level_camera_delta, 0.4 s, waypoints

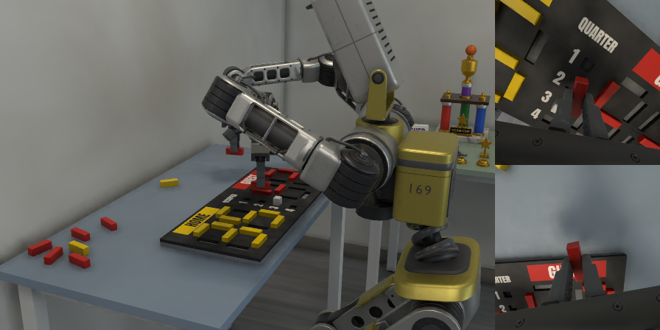R -40 487 1650, 0 100 0, 26 0 97, 15. L 33 517 1431, 0 100 0, 5 0 100, 15. Base. Camera 592, 0 31 95, 100 0 0

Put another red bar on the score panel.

R500500500500500500485 L500500500500500500485 B500500472
